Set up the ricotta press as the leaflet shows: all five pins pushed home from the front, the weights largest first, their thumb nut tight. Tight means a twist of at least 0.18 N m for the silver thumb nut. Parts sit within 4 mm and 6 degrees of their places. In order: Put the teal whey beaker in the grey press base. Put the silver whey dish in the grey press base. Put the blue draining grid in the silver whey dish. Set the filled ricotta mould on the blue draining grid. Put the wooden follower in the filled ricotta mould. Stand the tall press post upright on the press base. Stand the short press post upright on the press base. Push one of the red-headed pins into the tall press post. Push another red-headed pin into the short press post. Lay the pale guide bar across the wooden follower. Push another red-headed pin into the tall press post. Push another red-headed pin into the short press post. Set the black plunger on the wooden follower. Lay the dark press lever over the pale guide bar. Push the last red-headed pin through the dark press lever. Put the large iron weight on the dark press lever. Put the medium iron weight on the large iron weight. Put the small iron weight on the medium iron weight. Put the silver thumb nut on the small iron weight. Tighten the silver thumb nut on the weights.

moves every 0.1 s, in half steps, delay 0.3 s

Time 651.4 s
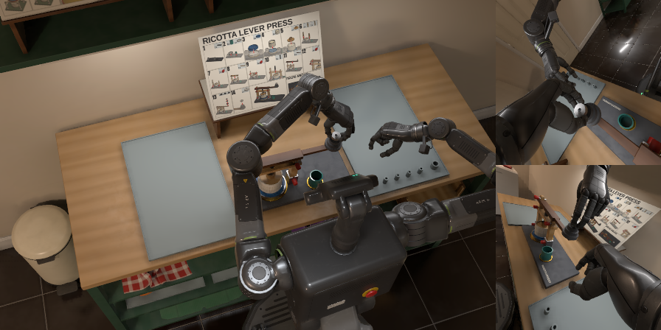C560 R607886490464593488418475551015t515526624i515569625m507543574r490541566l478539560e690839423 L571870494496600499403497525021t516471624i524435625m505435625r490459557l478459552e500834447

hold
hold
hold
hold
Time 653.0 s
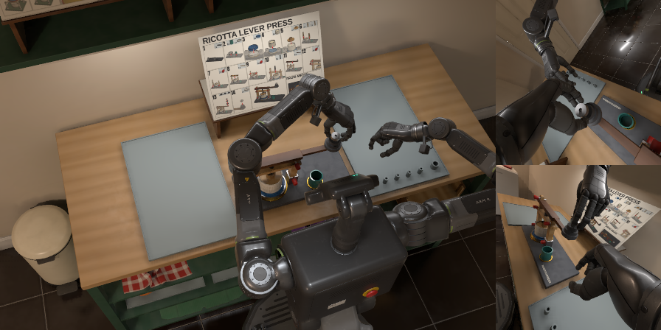C560 R607886490464593488418475551015t515526624i515569625m507543574r490541566l478539560e690838423 L571870494494600500401495509031t516476624i524431625m505430625r490458556l478458551e495830446

L500498497504412499500i500499500r500500502e520424470
L499498498504412499500r500500502l500500502e526452481
L498500497503408500500r500500502e533484498
L499496498503404500500r500500502e544502509
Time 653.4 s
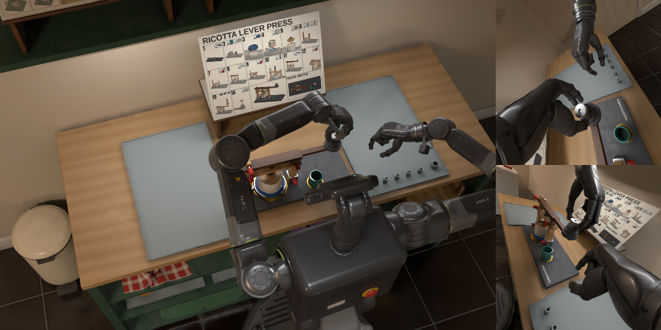C560 R607886490464593488418475551015t515526624i515569625m507543574r490541566l478539560e690838423 L571870494495600499418495443036t515479624i524428625m506427625r490460562l479461557e487814439

L500496500506396501500l500499501e557528523
L500498500506390501500e571550532
L500500500506396501500e577562533
L499498498503414500500
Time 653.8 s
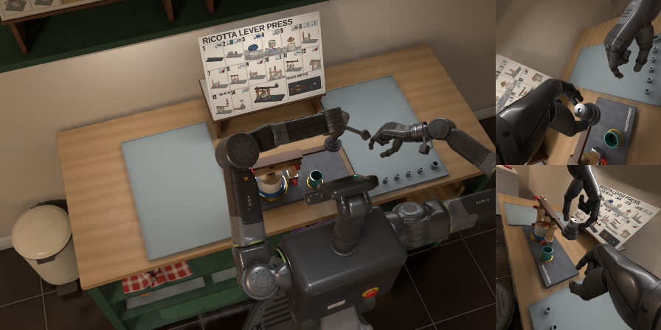C560 R607886490464593488418475551015t515526624i515569625m507543574r490541566l478539560e690839423 L571870494496600498467497406037t515479624i524427625m506427625r490460565l478461559e493808438

L498498497501442502500l501500500
L496498495498472501500
hold
L496500498500498500500
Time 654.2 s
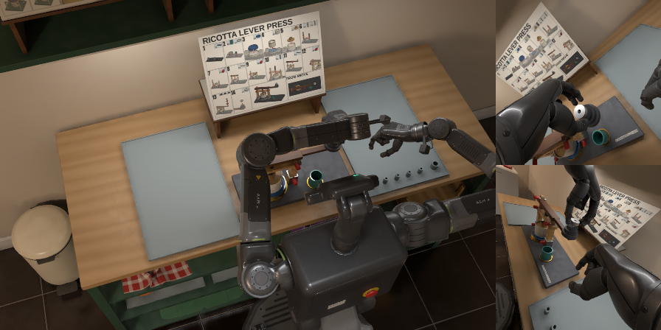C560 R607886490464593488418475551015t515526624i515569625m507543574r490541566l478539560e690838423 L571870494497600500534501406037t515479624i524427625m506427625r490460566l478461559e506817443

hold
hold
hold
L499498498t500499500i500499500
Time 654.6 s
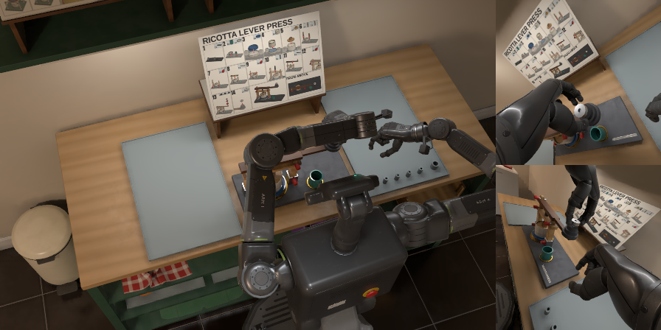C560 R607886490464593488418475551015t515526624i515569625m507543574r490541566l478539560e690838423 L571870494496600499546501411037t515479624i524427625m506427625r490460566l479461559e509817443

L499498498500502500500t500495500i500504500m500504500
hold
Lt500495500m500504500
L498498497500504500500t500496500i500504500m500504500
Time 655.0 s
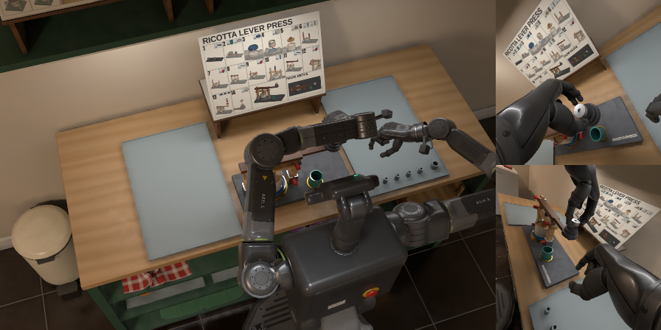C560 R607886490464593488418475551015t515526624i515569625m507543574r490541566l478539560e690838423 L571870494496600499546501411036t515479624i524427625m506428625r490460566l479461559e510817443

L498498497500522500500t499496500m500504501
L498498497499546498500t499500500i500503500m500499500
L497498500496576498500i500504501m500499500
L496498501494600499500t500496499i499500500m500503499
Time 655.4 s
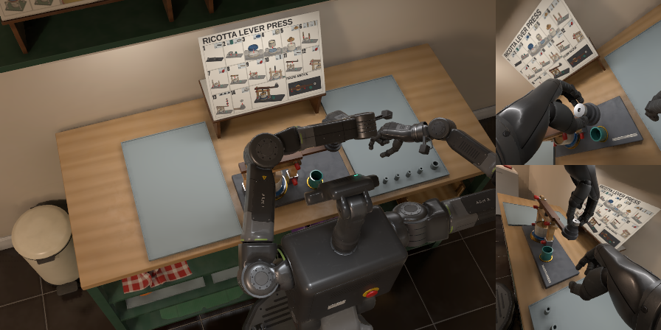C560 R607886490464593488418475551015t515526624i515569625m507543574r490541566l478539560e690838423 L571870494496600499543501410026t516473625i524432625m506432625r490460566l479461559e509817443

L496498501496612498500t501487497i499503499m500508498r500499498l500500499e414536502
L497500500496614498500t501481495i499506498m500510497r500500497l500500497
L499498498496608498500t500479493i499509497m499511496e448540501
L498498501496604498500r500500497l501499497e470538503
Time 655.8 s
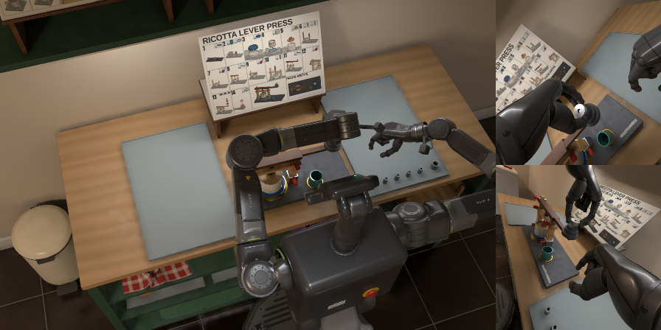C560 R607886490464593488418475551015t515526624i515569625m507543574r490541566l478539560e690838423 L571870494495600498489498401024t516473625i524434626m506433625r490460566l479461559e497820443

L498498501496602498500t499481494m500512496r500500497
L500498500496602498500m500512496l501499498
L500500500495602496500r500499497l500500498e542552519
L500500500496604498500e560520513
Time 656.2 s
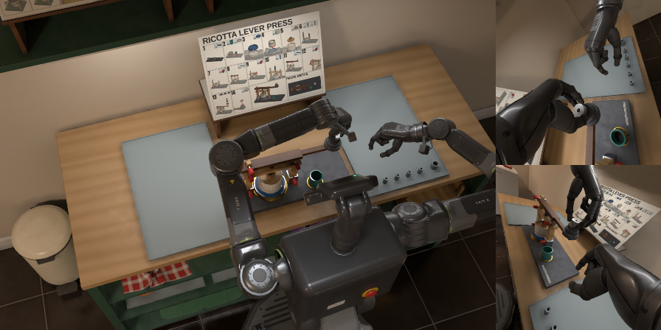C560 R607886490464593488418475551015t515526624i515569625m507543574r490541566l478539560e690839423 L571870494495600499425495434021t517470624i524435625m506433625r490460562l479460556e485828443

L499500498496600498500i499507498r500499497l500500498e577490510
L500498497496590498500e588480504
L500498497497570500500
L500498497500540500500t498481494r500499499l500499499
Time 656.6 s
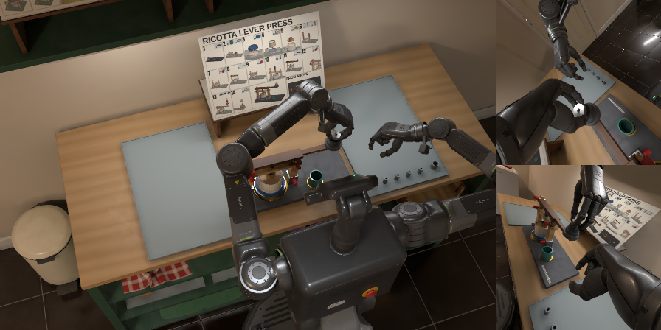C560 R607886490464593488418475551015t515526624i515569625m507543574r490541566l478539560e690839423 L571870494495600500400495499021t517471624i524436625m506434625r490459559l479460553e491837446

L500498497500514500500
L498498497
Lr500499499l500499499
Lt497485496i499504499m500509497
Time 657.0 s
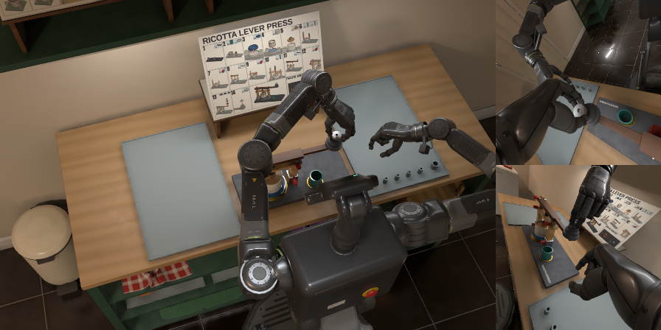C560 R607886490464593488418475551015t515526624i515569625m507543574r490541566l478539560e690839423 L571870494497600500408497539021t517471624i524436625m506434625r490458557l478459552e505834448

Lt497488496i499503499m500508497
Lt499494499i500502500m500503499
L499500498500500503500t501500500i501500500m500499500r500501501l500501501
Lt501500500i500499500
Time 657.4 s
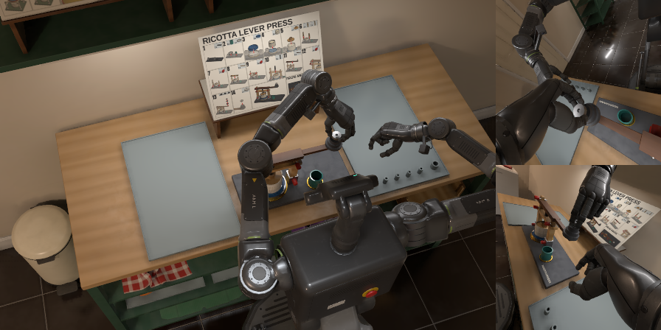C560 R607886490464593488418475551015t515526624i515569625m507543574r490541566l478539560e690839423 L571870494497600500408497539021t516471624i524436625m506434625r490457556l478458551e505835448

Lt500501500i500498500m500498500
L496498498500482500500t500501500i500498500m500498500
L496498498502460499500t500503500i500496500m500496500e449492498
L496498498503432500500t499507499i500494500m500495500r500501502l500500501
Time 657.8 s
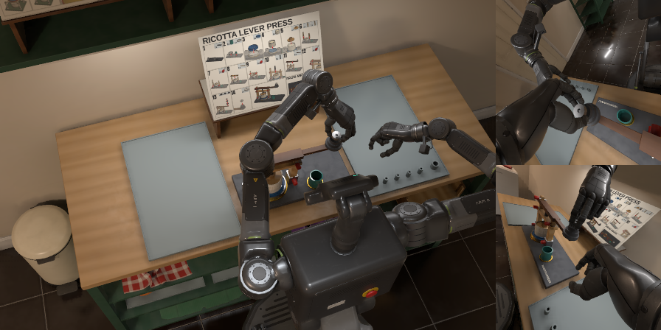C560 R607886490464593488418475551015t515526624i515569625m507543574r490541566l478539560e690839423 L571870494495600499408496539025t517473625i524434625m506432626r490458557l478459552e506834448

L496498498506406501500t499505500m500497500r500501506l501503503e414456482
L498498497506396501500t499503500l501502504
L499496496504398499500e456418468
L502496496503404498500t499500500r500500502
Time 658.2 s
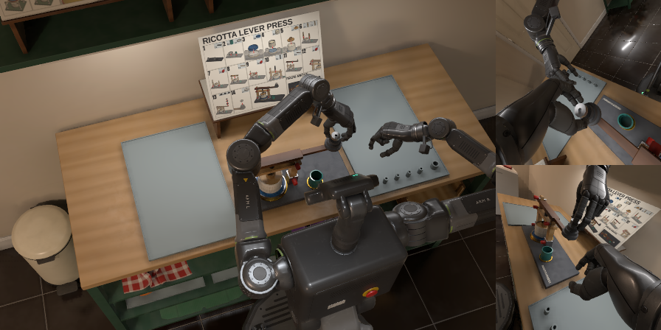C560 R607886490464593488418475551015t515526624i515569625m507543574r490541566l478539560e690839423 L571870494494600499400495506035t516478624i524429625m506428626r490459558l478459552e497833447

L500496497504410499500r500500502l500500502e509416468
L499498498504414499500e521446482
L499498498504410499500r500500502e529482499
L499498498503402500500m501500500l501500502e538508511
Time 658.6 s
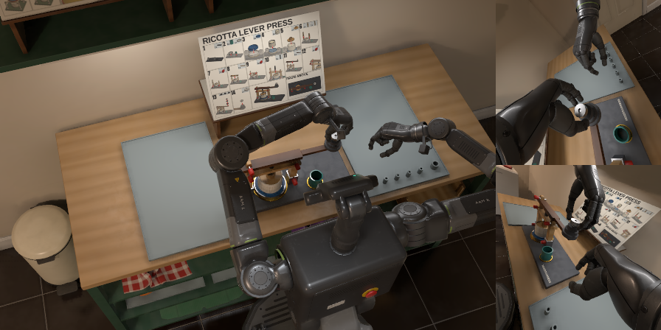C560 R607886490464593488418475551015t515526624i515569625m507543574r490541566l478539560e690839423 L571870494495600498420495440037t515480625i524427625m506427626r490460563l478461556e487818441

L499496498504394499500e555530524
L500498500506388501500e573542528
L500498500506392501500l500500501
L499498498504408502500
